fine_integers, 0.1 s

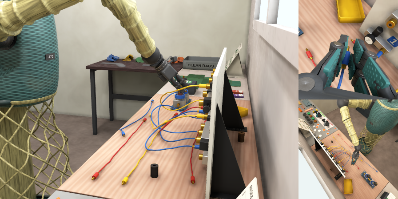R 735 293 186, 55 45 -70, 62 -78 -1, 13. Camera 1089 -1113 527, -34 90 -27, 94 35 0
73465,29253,18626,-25311,-8793,-10553,1297

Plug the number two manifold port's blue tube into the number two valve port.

75280,27029,19605,-26357,-6892,-10997,6
